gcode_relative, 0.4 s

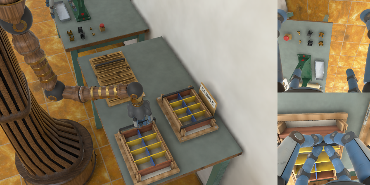R 545 -449 121, 14 0 -99, 72 -69 10, 14, tips 0 -17 178, 16 -1 177, -2 17 177, -18 1 177. L 324 558 281, 8 -1 -100, -65 -76 -4, 195, tips 0 110 179, 110 0 179, 0 -110 179, -110 0 179. Base. Camera 183 -1350 1487, 23 61 -76, 94 -35 0

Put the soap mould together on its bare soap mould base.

T1 G91 G1 X0.7 Y0.3 Z-6.9 A0.6 B1.7 C0.5 S0.2
